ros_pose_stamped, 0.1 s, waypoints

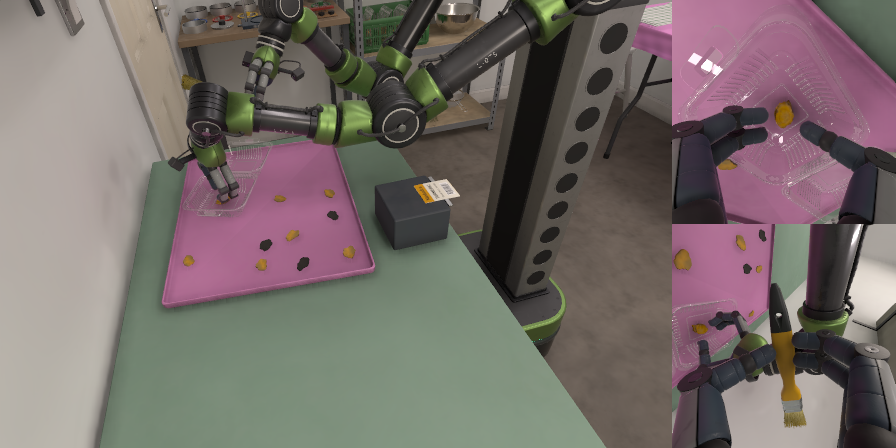R 653 61 1050, 40 84 -37, -21 48 85, 15, tips 0 -17 129, 12 16 130, -12 16 130. L 760 75 867, 0 0 -100, 40 -91 1, 31, tips 0 24 129, 12 -23 130, -12 -23 130. Base. Camera 663 900 1411, -14 -75 -64, -97 25 -7
right_pose: {position: {x: 0.6526, y: 0.0606, z: 1.0501}, orientation: {x: 0.016, y: 0.828, z: 0.511, w: 0.233}}
right_gripper: {position: 0.0152}
right_thumb: {thumb_x: 0.0000, thumb_y: -0.0165, thumb_z: 0.1288}
right_index: {index_x: 0.0115, index_y: 0.0158, index_z: 0.1299}
right_middle: {middle_x: -0.0115, middle_y: 0.0156, middle_z: 0.1301}
left_pose: {position: {x: 0.7596, y: 0.0748, z: 0.8674}, orientation: {x: 0.978, y: 0.206, z: 0.001, w: 0.003}}
left_gripper: {position: 0.0306}
left_thumb: {thumb_x: 0.0000, thumb_y: 0.0244, thumb_z: 0.1294}
left_index: {index_x: 0.0115, index_y: -0.0232, index_z: 0.1301}
left_middle: {middle_x: -0.0115, middle_y: -0.0234, middle_z: 0.1305}
base: {forward: 0.0000, left: 0.0000, turn_left: 0.000}

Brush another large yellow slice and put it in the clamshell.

right_pose: {position: {x: 0.6518, y: 0.0607, z: 1.0497}, orientation: {x: 0.009, y: 0.828, z: 0.511, w: 0.231}}
right_gripper: {position: 0.0001}
right_thumb: {thumb_x: 0.0000, thumb_y: -0.0053, thumb_z: 0.1230}
right_index: {index_x: 0.0115, index_y: 0.0058, index_z: 0.1248}
right_middle: {middle_x: -0.0115, middle_y: 0.0067, middle_z: 0.1258}
left_pose: {position: {x: 0.7830, y: 0.1291, z: 0.9009}, orientation: {x: 0.945, y: 0.326, z: 0.002, w: 0.002}}
left_gripper: {position: 0.0308}
left_thumb: {thumb_x: 0.0000, thumb_y: 0.0253, thumb_z: 0.1292}
left_index: {index_x: 0.0115, index_y: -0.0233, index_z: 0.1301}
left_middle: {middle_x: -0.0115, middle_y: -0.0236, middle_z: 0.1306}
base: {forward: -0.0002, left: 0.0000, turn_left: 0.000}
